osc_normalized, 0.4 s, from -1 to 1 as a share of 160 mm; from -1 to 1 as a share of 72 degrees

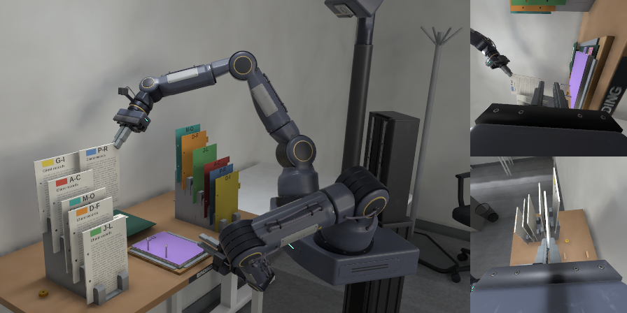R 644 -279 378, 55 44 -71, 62 -79 -1, 3. L 394 -138 86, 61 -77 22, 13 -17 -98, 18. Base. Camera 718 1175 746, -29 -92 -27, -95 29 4

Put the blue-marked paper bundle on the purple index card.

[-0.380, -0.115, -0.049, 0.117, 0.088, 0.002, 1.00, 0.111, 0.106, 0.272, -0.157, -0.124, -0.001, 0.67, 0.000, 0.000, 0.000]
